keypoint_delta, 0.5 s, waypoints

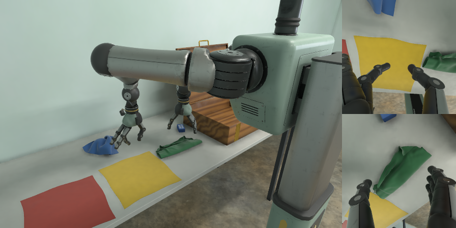R 72 576 1115, 0 100 0, 99 0 -15, 126, tips 0 -73 145, 23 71 147, 0 71 147, -23 72 147. L -168 559 949, 1 100 0, 77 -1 64, 39, tips 0 29 145, 23 -102 129, 0 -27 147, -23 -102 129. Base. Camera 684, 1 41 91, 100 -2 0

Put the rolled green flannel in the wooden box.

R495512485524502531478500463t500508499i500492499m500492499r500492499 L500500501503500502496500496t500499500i500500500m500500500r500500500 B500500500
